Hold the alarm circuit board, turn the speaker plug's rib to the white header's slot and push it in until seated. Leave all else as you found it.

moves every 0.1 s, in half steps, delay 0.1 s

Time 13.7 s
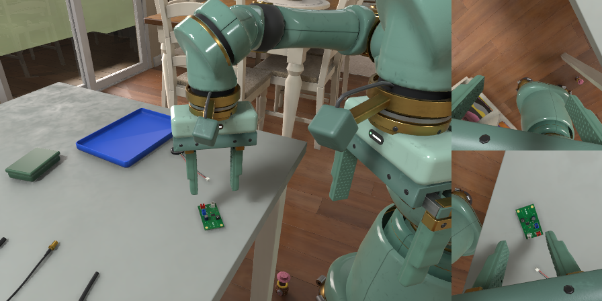C532 R498586351501600500402501478050e518540420 L538568314500600500473500596110e593523269

R498516490
hold
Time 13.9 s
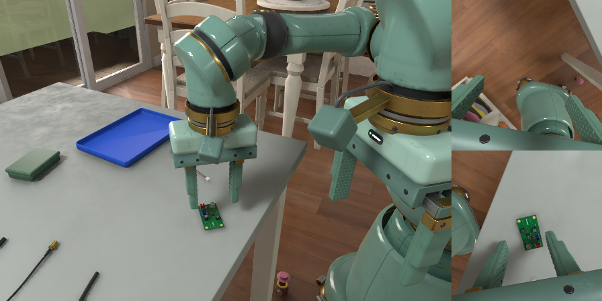C532 R498588350501600501403501474050e519542419 L538568314500600500473500596110e593523269

hold
hold
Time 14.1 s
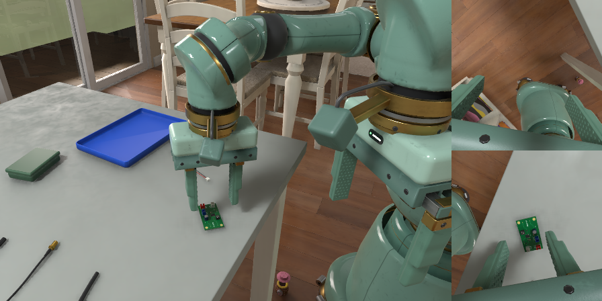C532 R498588350500600500403500475050e519542418 L538568314500600500473500596110e593523269

hold
hold
R502498501
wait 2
R501510489499498502494
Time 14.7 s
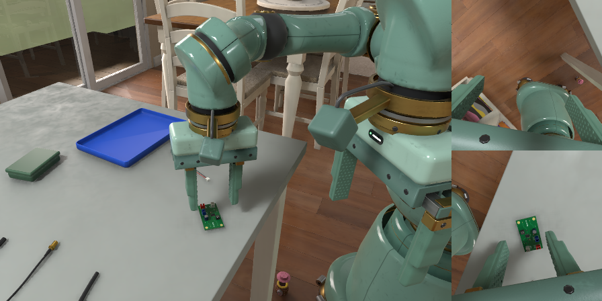C532 R498588350500600500403500475050e519542419 L538568314500600500473500596110e593523269

R502524479500496500500
R501528480
